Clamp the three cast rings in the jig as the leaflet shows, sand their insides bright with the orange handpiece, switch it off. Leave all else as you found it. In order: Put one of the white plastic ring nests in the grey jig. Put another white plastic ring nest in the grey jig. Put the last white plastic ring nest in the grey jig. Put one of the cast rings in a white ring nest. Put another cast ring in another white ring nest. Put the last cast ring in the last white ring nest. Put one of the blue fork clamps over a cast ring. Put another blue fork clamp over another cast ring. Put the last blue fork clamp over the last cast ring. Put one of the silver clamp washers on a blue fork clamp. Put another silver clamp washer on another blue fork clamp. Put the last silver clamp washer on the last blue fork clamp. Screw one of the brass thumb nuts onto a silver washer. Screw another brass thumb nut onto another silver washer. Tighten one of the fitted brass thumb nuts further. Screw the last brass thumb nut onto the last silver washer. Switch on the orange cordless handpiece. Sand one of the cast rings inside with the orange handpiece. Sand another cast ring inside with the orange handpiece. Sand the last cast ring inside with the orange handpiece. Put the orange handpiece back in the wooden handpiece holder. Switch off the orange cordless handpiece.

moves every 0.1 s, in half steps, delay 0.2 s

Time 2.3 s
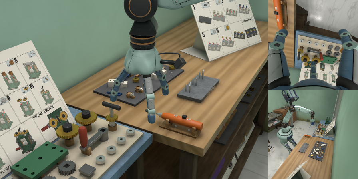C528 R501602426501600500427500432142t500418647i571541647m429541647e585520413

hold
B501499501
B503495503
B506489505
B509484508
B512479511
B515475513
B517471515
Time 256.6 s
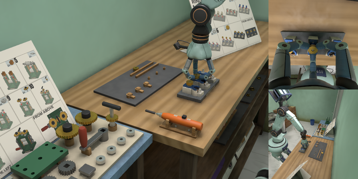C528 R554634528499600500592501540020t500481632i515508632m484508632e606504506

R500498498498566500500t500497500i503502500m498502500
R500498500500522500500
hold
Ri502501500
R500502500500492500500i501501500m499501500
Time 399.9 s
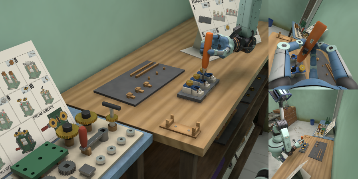C528 R558604527423487438438496578012t500469646i505503643m496503645e610527546

R500500500496500500500
hold
hold
R498500500498500500500
hold
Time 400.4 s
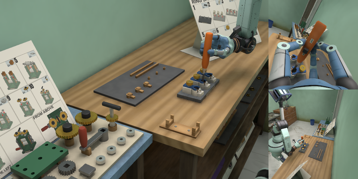C528 R558604527423486438438498578012t500469646i505503643m496503645e610527546

R500500498496500500500
hold
hold
R498500500498500498500
hold
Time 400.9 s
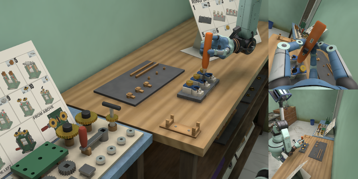C528 R558604527423485438438500578012t500469646i505503643m496503645e609528547

hold
R500500500498500500500
R500500500496500498500
hold
hold
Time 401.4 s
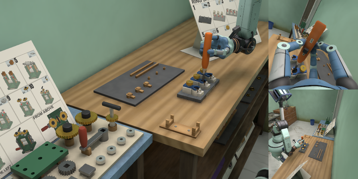C528 R558604527423486438438501578012t500469646i505503643m496503645e609528547

R498498500498498500500
R498498500498498498500
R500500500498500498500
hold
R500500498498500498500
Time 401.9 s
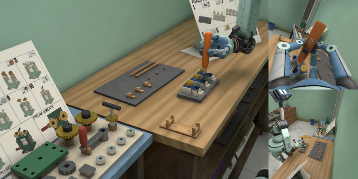C528 R558604527423486438437503578012t500469646i505503643m496503645e609528547

hold
R498500500498500498500
R498500500498500498500
R500500500498500498500
R500500498498500498500
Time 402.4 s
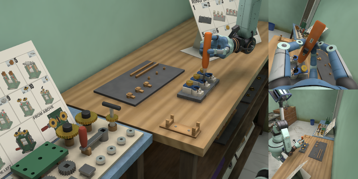C528 R558604527423486438437505578012t500469646i505503643m496503645e609528546

R500500498498500498500
R500500500498500498500
R500498500498500498500
R500498498498500498500
R500500498500500496500
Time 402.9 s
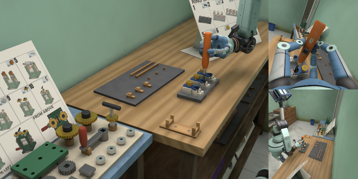C528 R558604527422487438437507577012t500469646i506503643m496503644e610527546

hold
R500500500498500498500
R498500500498500498500
R498500500498500496500
R500498498500500496500
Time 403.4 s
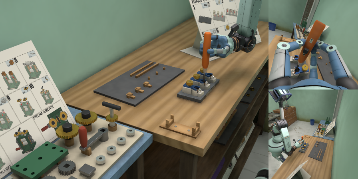C528 R558604527422489438437509577012t500469646i506503643m497503644e610526546

hold
R500500498500500496500
hold
R500498500498500496500
hold
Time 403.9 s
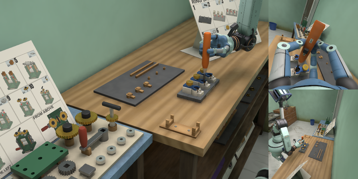C528 R557604527422492438438510577012t500470646i506503643m497503644e610525545

R500500500500500496500
hold
R500500498500498496500
R500500498500498496500
R500498498502500496500
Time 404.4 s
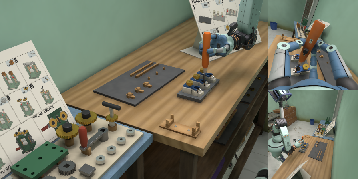C528 R557604527422494438438512577012t500470646i506503643m497504644e611524544

hold
R500498500500500496500
hold
hold
hold
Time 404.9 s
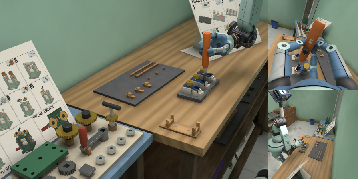C528 R557604527422497437438513577012t500470646i506503643m497504644e612522543

hold
hold
hold
R500500498500500496500
R500500498502500496500
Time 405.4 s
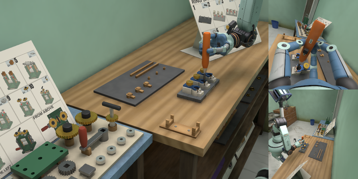C528 R557604527422498437438513577012t500470646i506503643m497504644e612522543

R500500498502500496500
R500500500502500496500
R500498500501500494500
hold
R500500498502500496500
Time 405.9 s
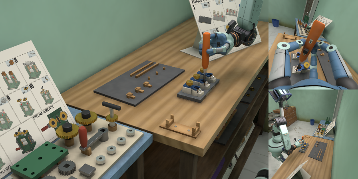C528 R557604527422501437438514577012t500470646i506503643m497504644e612520541

R500500500502500496500
R500498500501500494500
R500498498501500494500
R500498498502500496500
R500500498502500496500
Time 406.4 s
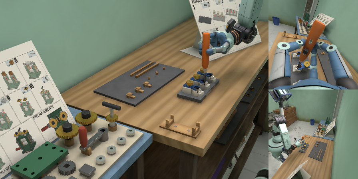C528 R557604527422506437439514578012t500470646i506503643m497504644e613518539

R500500500504500496500
R500498500504498496500
hold
hold
R502500500496500500500
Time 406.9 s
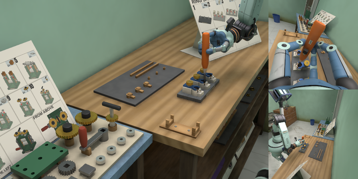C528 R557604527423510437439514578012t500470646i506503643m497504644e614516537

hold
R500500500496502502500
R500500500496502504500
R502502500496500504500
R502502500496500502500
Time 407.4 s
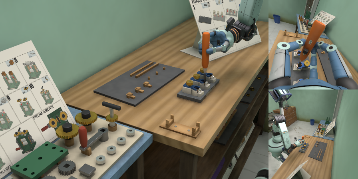C528 R557604527423509437438514577012t500470646i506503643m497504644e614517538

R500500500494500503500
R500498498494500503500
R500500500496500504500
R502500500496500504500
hold
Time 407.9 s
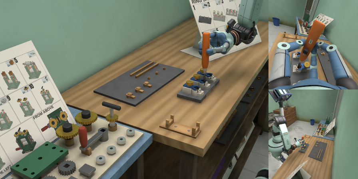C528 R557604527422504437438515577012t500470646i506503643m497504644e613519540

R500500500496500502500
R500500498496500504500
R500500498496500504500
R502500500
R502500500498502504500
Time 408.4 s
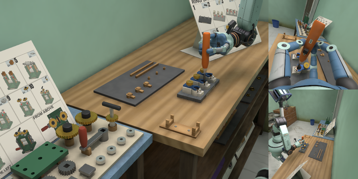C528 R557604527422499437438514577012t500470646i506503643m497504644e612521542

R500500500496502504500
R500500498496500502500
R500500498498500502500
R502500500498500504500
R502500500498500504500
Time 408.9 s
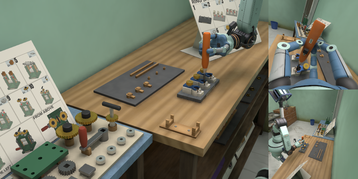C528 R557604527422496438438513577012t500470646i506503643m497504644e611523543

R500500500498500504500
hold
R500500498498500502500
R500500498498500504500
hold
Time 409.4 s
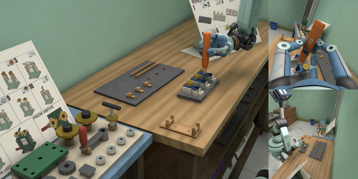C528 R557604527422493438437511577012t500470646i506503643m497504644e611525544

R500498500498500502500
R502498500498500504500
hold
R500500498498500502500
R500500498498500502500
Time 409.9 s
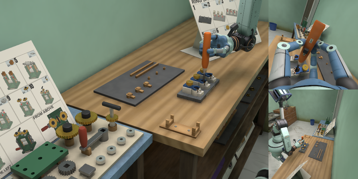C528 R557604527422490438437509577012t500470646i506503643m497503644e610526545

hold
hold
hold
R500500500500502502500
hold
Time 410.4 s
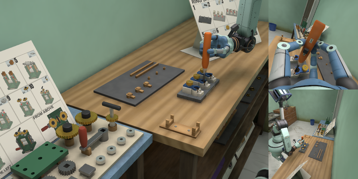C528 R558604527423489438437509577012t500470646i506503643m497503644e610527546

R500498500498500502500
R500498498498500504500
hold
R500500500500500502500
R500500500500500502500
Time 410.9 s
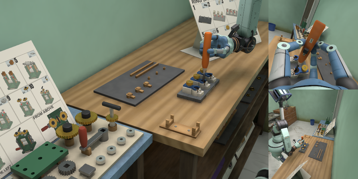C528 R558604527422488438437508577012t500470646i506503643m497503644e610527546

R500500500500500502500
R500500498500500502500
R500500498500500502500
R500498498500500502500
R500498500500500504500
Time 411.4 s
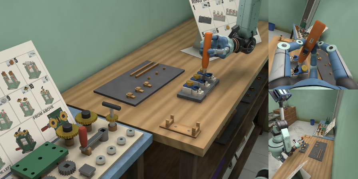C528 R558604527423486438437506578012t500470646i506503643m497503644e609528547

hold
hold
R500500498500500502500
hold
R500498498500502502500
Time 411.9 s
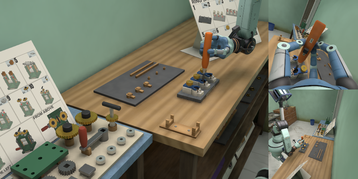C528 R558604527423485438437504578012t500469646i506503643m497503644e609528547

hold
R500500500502500502500
hold
R500500500500500502500
R500498498500500502500
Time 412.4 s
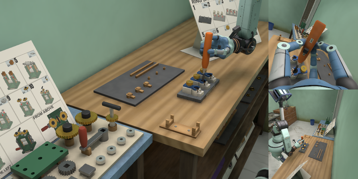C528 R558604527423485438437502578012t500469646i506503643m497503644e609528547

R500498498502500502500
R500500500502500502500
R500500500
R498500500500500502500
R498498498502500502500
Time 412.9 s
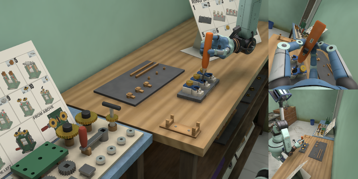C528 R558604527423486438437500578012t500469646i506503643m496503644e609528547

hold
R500498500502500502500
R500500500
R500500500502502502500
hold
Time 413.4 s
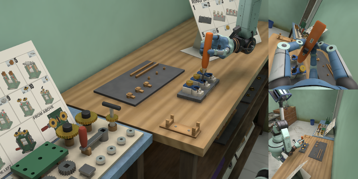C528 R558604527423486438437498578012t500469646i506503643m496503644e609527546

R500500500502500500500
R500500498502500500500
R500498498502500502500
R500498500502500502500
R498500500502500500500
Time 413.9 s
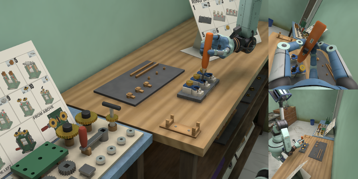C528 R558604527423487438438496578012t500469646i505503643m496503645e610527546

R498500500502500500500
R500498500504500502500
R500498500
R500500498502500500500
R500500498502500500500
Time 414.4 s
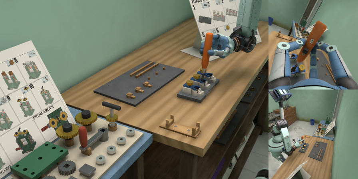C528 R558604527423489438438494578012t500469646i505503643m496503645e610526545

R500498500504502500500
hold
R498498500504500500500
R498500500
R500500500504500500500
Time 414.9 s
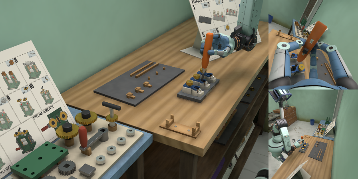C528 R558603526422491438438493578012t500469646i505503643m496503645e611525545

R500500500
hold
hold
hold
hold
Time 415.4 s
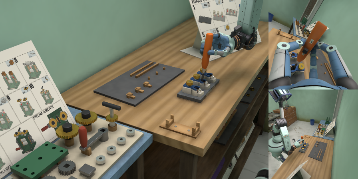C528 R558604526422493438438491578012t500469646i505503643m496503645e611524544

R500498500502500500500
R500498500504500500500
R500498500504500500500
R498498500504500498500
R498498500504502498500
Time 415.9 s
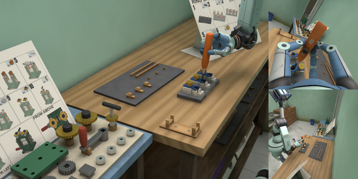C528 R558603526422494438438491578012t500469646i505503643m496503645e611523543

R500500498504502500500
R500500498504500500500
R500498500504500498500
R500498500504500498500
R500498500504500498500
